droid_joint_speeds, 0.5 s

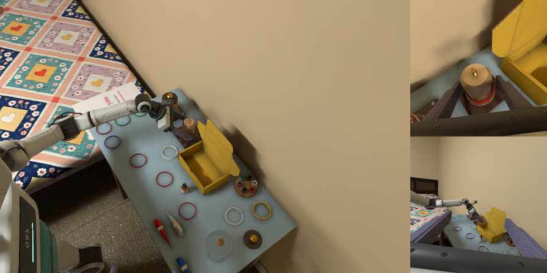R joints 24 26 25 129 -75 88 -20, 394 -165 1126, 36 93 -7, 93 -36 0, 128. L joints 43 45 -26 66 -118 54 -17, 692 432 811, 69 -16 -71, -23 -97 0, 83. Torso joints 292. Base. Camera 438 -319 1871, 24 53 -81, 94 -32 7

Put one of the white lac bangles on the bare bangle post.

[0.00, 0.00, 0.00, 0.00, 0.00, 0.00, 0.00, 0.00, -0.44, 0.34, 0.15, 0.56, 0.10, -0.04, 0.25, 0.35, 0.000, 0.000, 0.000, 0.000]
